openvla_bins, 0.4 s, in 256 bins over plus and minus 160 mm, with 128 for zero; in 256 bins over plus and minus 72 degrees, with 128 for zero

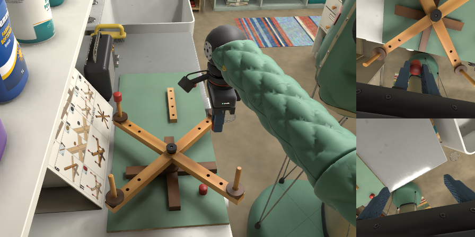R -8 -537 1375, 0 75 66, 24 -64 73, 110. L 95 11 820, -1 75 66, -7 -66 75, 22. Camera 769, 1 -75 -66

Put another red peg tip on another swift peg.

128 128 128 128 128 128 255 154 168 78 128 128 128 0
